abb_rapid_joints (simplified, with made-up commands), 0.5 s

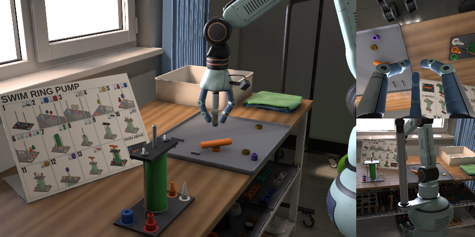R joints -7 0 115 -1 53 -32, 372 48 178, 0 1 -100, 77 64 0, 26, tips 0 -21 147, 18 10 147, -18 11 146. Torso joints 144. Base. Camera 119 1156 565, 30 -90 -32, -95 -31 0
MoveAbsJ [-7.3,0.3,115.5,-1.3,52.7,-32.0], v10, fine, tool0;
g_MoveTo 25.6;
Set_thumb [0.0,-20.7,146.7];
Set_index [18.1,10.2,146.5];
Set_middle [-18.1,10.6,146.3];
Set_torso [143.6];
Set_base [0.0,0.0,0.0];

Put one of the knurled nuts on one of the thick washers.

MoveAbsJ [9.4,0.6,126.1,2.9,42.2,-45.6], v300, fine, tool0;
g_MoveTo 26.1;
Set_thumb [0.0,-21.3,146.1];
Set_index [18.0,10.4,146.3];
Set_middle [-18.2,10.7,146.3];
Set_base [0.0,-0.1,0.0];
